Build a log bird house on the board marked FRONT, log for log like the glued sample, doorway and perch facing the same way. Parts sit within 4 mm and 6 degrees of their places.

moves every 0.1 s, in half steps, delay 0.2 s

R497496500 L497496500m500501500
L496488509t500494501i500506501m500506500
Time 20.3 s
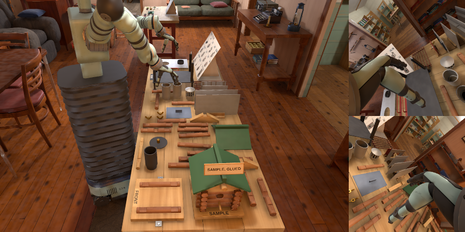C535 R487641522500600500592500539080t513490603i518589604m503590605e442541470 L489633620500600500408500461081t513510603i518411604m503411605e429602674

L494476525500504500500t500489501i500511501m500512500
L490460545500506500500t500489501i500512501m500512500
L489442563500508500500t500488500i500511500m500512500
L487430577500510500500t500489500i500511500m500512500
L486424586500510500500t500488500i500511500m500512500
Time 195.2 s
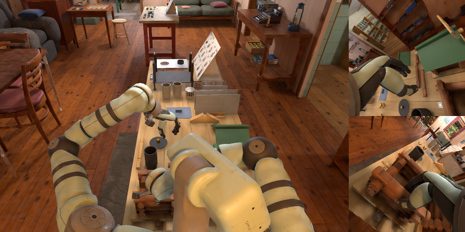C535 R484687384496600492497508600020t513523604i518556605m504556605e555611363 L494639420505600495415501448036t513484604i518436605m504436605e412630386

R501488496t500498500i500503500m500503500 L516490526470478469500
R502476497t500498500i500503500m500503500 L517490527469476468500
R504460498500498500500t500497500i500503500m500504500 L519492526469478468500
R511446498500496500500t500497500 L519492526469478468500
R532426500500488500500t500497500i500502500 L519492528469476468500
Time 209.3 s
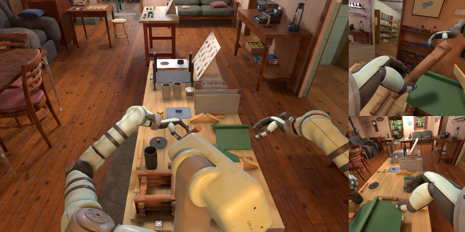C535 R574637413434575508518506598036t512515605i517563605m503563605e631629323 L506652424558560445426511434020t513477604i518445605m503444605e415657384

R534532446499486446500 L441534463539532521500t501484495
R534534446497486446500 L441534463539532521500
R532532449497488449500 L442536461538532522500
R527526455500488456500 L442536461538532522500
R520520465499490467500 L442536461538530522500
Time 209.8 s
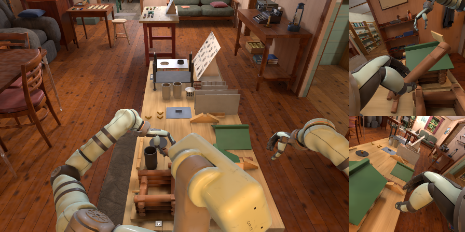C535 R584646400473596502508501600036t512515605i517563605m503564605e634624316 L490662416533584458410514459020t513477604i517445605m503445605e407657379

R515512476498494479500 L443536462537530521500
R507506487498498489500 L447536464532528520500e470508469
L453534469529524518500
L465530477522518513500t501485496i500509498m501506498
R501496498 L477526484513512509500
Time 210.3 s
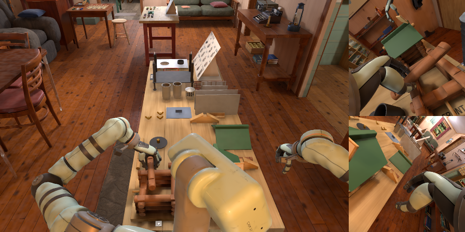C535 R590652392500600500501500600036t512515605i517563605m503564605e635623311 L474673407507599485401505489020t513477604i517445605m503445605e396657370

L490514490507506505500
L498502496
Lt500487496i500508497m500505498
Lt500488497i500507498
Lt500489497i500506498
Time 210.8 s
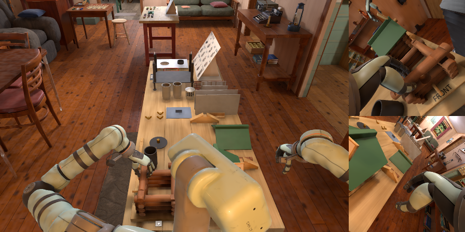C535 R590652392500600500501500600036t512515605i517563605m503564605e635623311 L468679404499600497400499499020t513477604i518445605m504445605e392659365

L497500498498498499500t500488497
L496506499498498496500t501487496i499507498
L496510499500498497500
L497514498498498499500
L500512497t501486496i500508498
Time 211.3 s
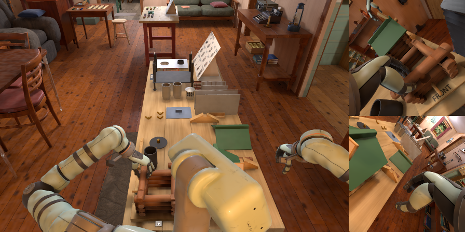C535 R590652392500600500501500600036t512515605i517563605m503564605e635623311 L468680405500600496400500499020t512477604i518445605m503445605e392660364

L501506498t501484495i500509497m500506498
hold
L500500497
Lt501483495i500509497
Li500510497
R497498500i501501500m500501500 Lt501487496i500508498m500505498
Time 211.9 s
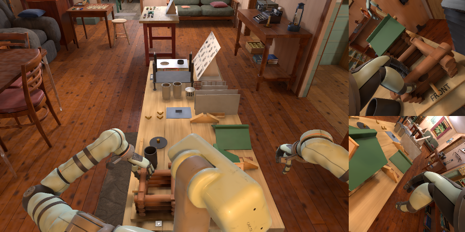C535 R590652392500600500501500600036t512515605i517563605m503564605e635623311 L468683404501600495400501498020t512477604i518445605m503445605e392661363

R493508513500500503500 Lt500495499i500503499m500502499
R492518529501498506500 L500498497t500501500i500499500m500499500
R486534551500498510500 Lt500501500i500498500
R478544568501498513500 Lt500502500i500498500m500498500
R474552577501498516500 Lt500502500i500498500m500497500
R472556583501498516500 L498496499t500504500i500496500m500496500
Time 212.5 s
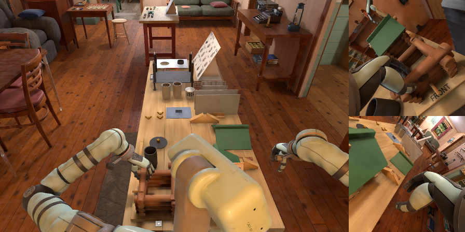C535 R588657399495600499500501600037t512514604i518564605m503564605e634627317 L468683404501600495400501498023t512479604i518443605m503444605e392661363

R473558586503498517500 L498488499i500497500m500496500
R473558586503498517500 L501476498m500497500
R473560586503500517500 L505462503500496500500i500498500
R474558585503500517500 L510450514502488501500
R477552574504500515500 L523430533503470502500e519464536
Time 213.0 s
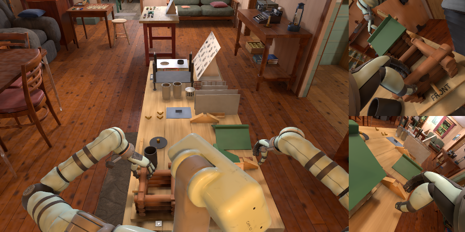C535 R580673422480598498497502600037t512514605i518564605m503564605e624641334 L468681405501600495400501498031t512483604i518440605m503439605e392660364

R481546560503500512500 L534414552503456502500e531454549
R488536541503500510500 L538410557504452501500e534448552
R493528524 L536418553506454499500e537450548
R497512510 L528436540504464501500e532462538
R499500502502500501500 L519454526504476501500
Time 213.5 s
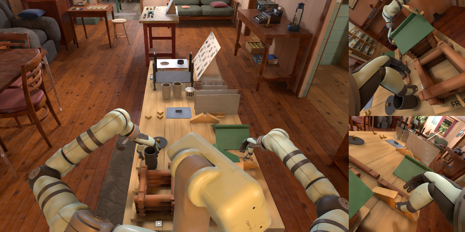C535 R574687441467594498496501600037t512514605i518564605m503564605e609651347 L474662416500600497405499469032t512483604i518438605m503438605e397648374

L509474511
L503490502503496500500
hold
hold
hold
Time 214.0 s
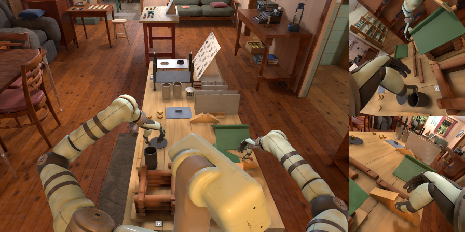C535 R574689443466594499496500600037t512514605i518564605m503564605e608652348 L479652422499600500413499451032t512483604i518438605m503438605e402641379

hold
R501506496500502500500
R501518496
R501528496
R500534497
R500532497
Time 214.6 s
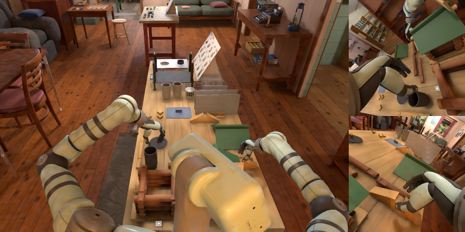C535 R574692442466594499497500600037t512514605i518564605m503564605e608654348 L479652422499600500413499451032t512483604i518438605m503438605e402641379

R500526497
R502518497
R501510496
R500502497
R500498497
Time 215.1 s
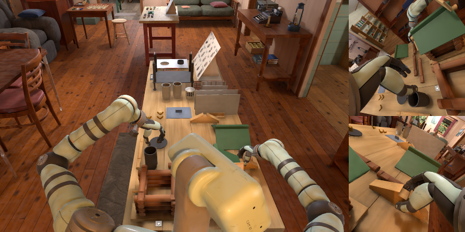C535 R574700442466594499497500600037t512514605i518564605m503564605e606658347 L479652423499600500413499451032t512483604i518438605m503438605e402641379

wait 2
Rt501503500i500498500m500497500
R500498497t501505500i500492500m500492500
Rt500505500i500490500m500490500
Rt500505500i500495500m500495500
Rt500504500i500496500m500496500
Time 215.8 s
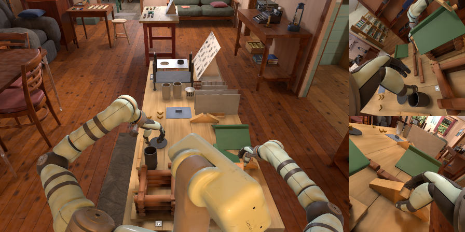C535 R574701443466594499497500600030t513517605i518560605m503560605e606658347 L479652423499600500413499451032t512483604i518438605m503438605e402641379

Rt500504500
Rt500505500
Rt500507498i499496499m500498499
Rt501515496i499491497m500495498
Rt502519494i499488496m500493497
Rt502517494
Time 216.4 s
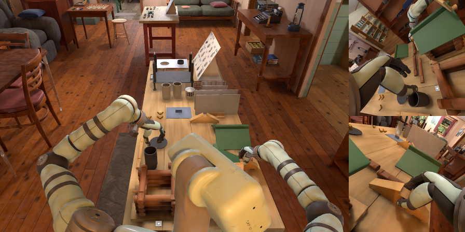C535 R574701442466594499497500600021t513522605i518555605m503555606e606658347 L479652422499600500413499451032t512483604i518438605m503438605e402641379

Rt502518494i500488496m501492497
hold
Rt501517495
hold
Rt501517495i499489497m500493498
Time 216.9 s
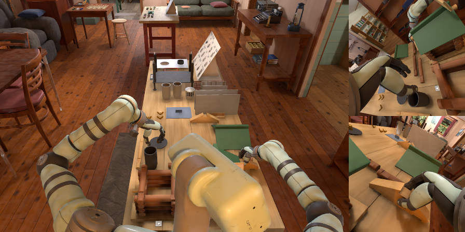C535 R574701443466594499497500600019t513523604i518554605m504555605e606658347 L479652423499600500413499451032t512483604i518438605m503438605e402641379

R500492497
R500474497t501516495i499490497
R501448496t501515496
R502420494t501514496i499491497m500494498
R504396491t501513497 L501496496
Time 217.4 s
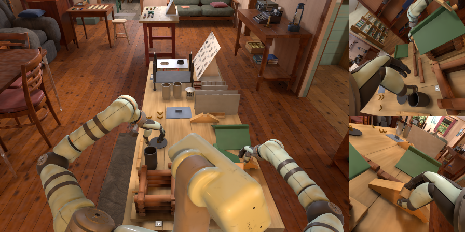C535 R574699443466594499497500600019t513523604i518554605m504555605e607657347 L479652423499600500413499451032t512483604i518438605m503438605e402641379

R506384485501498498500t501512497i500492498m500495498e516440502
R512378477502494497500
R518380464501490496500i500493498
R525386454500488493500t501512497
R531392443501486491500t501511497i499494498m500496498
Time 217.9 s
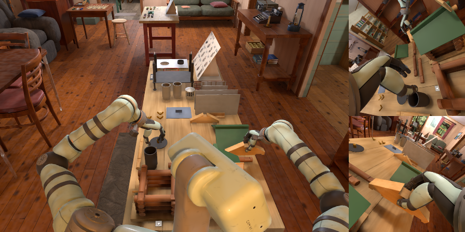C535 R576669439468595499494499600019t513522604i518554605m504554605e614641345 L479652422499600500413499451032t512483604i518438605m503438605e402641379

R536398432503484490500
R539404425504480488500
R541410421502480487500t501512497i500493498
R544416418502478487500t502514496i500492497m500495498
R545418417503478485500t502515496i500491497m500494498
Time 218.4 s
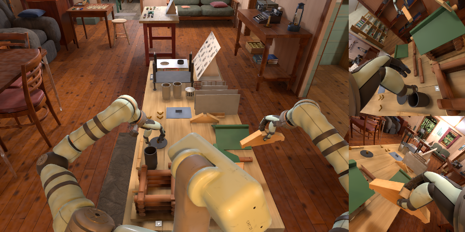C535 R584644424477597499482497598020t513522604i518554605m503555605e622630337 L479652422499600500413499451032t512483604i518438605m503438605e402641379

R547424413503478485500
R547428410503476485500t501516495i499490497
R544436414502478487500
R539448425501482488500
R531462443500484490500
